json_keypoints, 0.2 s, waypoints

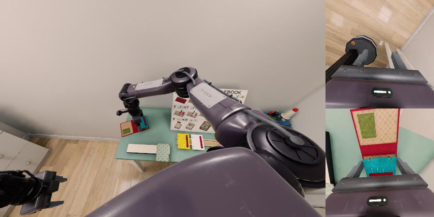R 545 -72 829, 0 0 -100, 99 -15 0, 97. L 330 330 919, 0 0 -100, 99 -15 0, 70. Base. Head -29 52. Camera 122 -34 1485, 54 -30 -79, -48 -88 0
{"right": {"points": [544.9, -71.9, 949.3, 487.0, -63.6, 829.2, 603.0, -80.7, 829.4]}, "left": {"points": [329.9, 330.7, 1038.7, 374.3, 323.6, 918.7, 285.7, 337.4, 918.6]}, "base": [0.0, 0.0, 0.000], "head": [-0.498, 0.901]}

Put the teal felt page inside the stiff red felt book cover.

{"right": {"points": [545.0, -72.8, 941.5, 490.2, -64.8, 821.4, 600.3, -81.1, 821.6]}, "left": {"points": [329.9, 330.9, 1038.6, 374.3, 323.7, 918.7, 285.7, 337.5, 918.6]}, "head": [-0.496, 0.901]}
